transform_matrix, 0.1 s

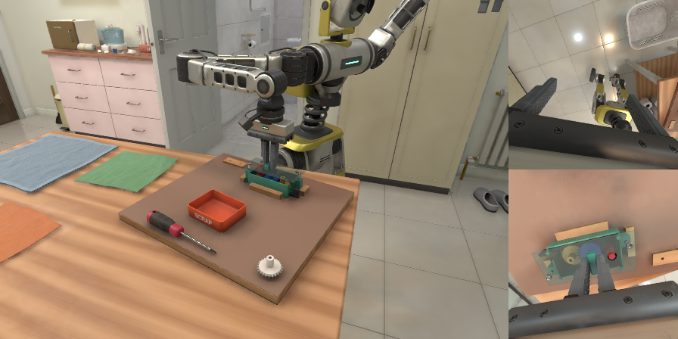R 188 -438 1018, 0 0 -100, -96 -27 0, 12. L 386 265 1375, 0 0 -100, 0 -100 0, 110. Base. Camera 733 -957 1400, -67 57 -47, 65 76 0
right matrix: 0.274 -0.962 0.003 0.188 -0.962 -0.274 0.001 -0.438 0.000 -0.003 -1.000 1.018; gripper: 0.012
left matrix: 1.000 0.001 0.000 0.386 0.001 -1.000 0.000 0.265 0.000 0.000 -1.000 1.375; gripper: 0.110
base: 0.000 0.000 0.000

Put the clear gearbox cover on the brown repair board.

right matrix: 0.274 -0.962 0.002 0.191 -0.962 -0.274 0.001 -0.439 0.000 -0.003 -1.000 1.030; gripper: 0.000
